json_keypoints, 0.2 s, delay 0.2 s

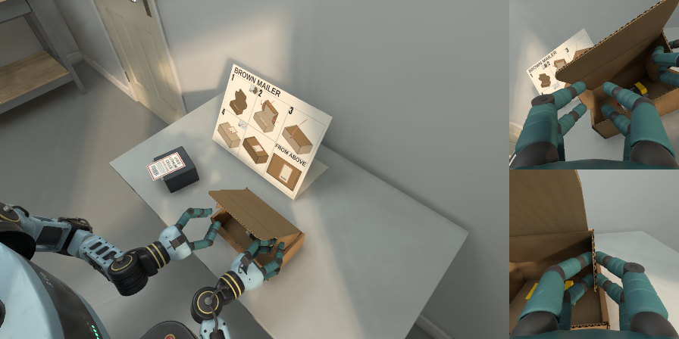R 511 -120 121, 98 -4 -17, -5 -100 -5, 0, tips 19 -6 130, 19 6 131, -19 8 130, -19 -4 130. L 430 39 172, 99 -3 -17, -11 -85 -52, 22, tips 19 19 131, 19 -19 131, -19 -19 131, -19 19 131. Base. Camera 259 -343 852, 42 47 -77, 71 -71 -5
{"right": {"points": [392.8, -116.0, 140.9, 511.5, -110.4, 121.1, 510.6, -130.4, 120.1], "thumb": [18.6, -5.7, 129.9], "index": [18.6, 6.1, 130.6], "middle": [-18.6, 7.6, 130.4], "ring": [-18.6, -4.4, 130.4]}, "left": {"points": [311.9, 41.8, 191.5, 428.0, 21.1, 160.9, 432.5, 56.3, 182.5], "thumb": [18.5, 18.7, 130.8], "index": [18.6, -19.1, 130.9], "middle": [-18.6, -18.8, 131.2], "ring": [-18.6, 18.9, 130.6]}, "base": [0.0, 0.0, 0.000]}

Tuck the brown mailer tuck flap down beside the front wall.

{"right": {"points": [393.9, -116.1, 139.3, 512.0, -110.0, 116.7, 511.2, -130.0, 115.8], "thumb": [18.5, 22.9, 110.4], "index": [18.6, -35.7, 92.1], "middle": [-18.6, -34.4, 90.5], "ring": [-18.6, 35.8, 92.4]}, "left": {"points": [305.0, 19.2, 227.8, 417.3, 1.4, 183.9, 426.0, 26.9, 215.6], "index": [18.6, -19.2, 130.9], "middle": [-18.6, -18.8, 131.1], "ring": [-18.6, 19.0, 130.6]}, "base": [-0.2, 0.1, 0.000]}
